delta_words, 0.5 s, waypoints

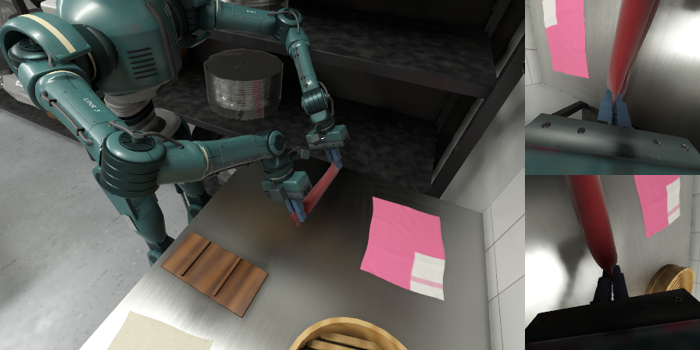R 110 576 459, 42 86 -29, 71 -50 -49, 5. L 243 577 659, 42 86 -28, -71 50 49, 4. Base. Camera 1522, 2 69 73, 100 -3 0

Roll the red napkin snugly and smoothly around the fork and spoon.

R right 6 down 4 near 5 tipnear 2 tipright 2 close 5 L right 7 down 5 near 4 tipnear 1 tipright 2 close 4 B500500500
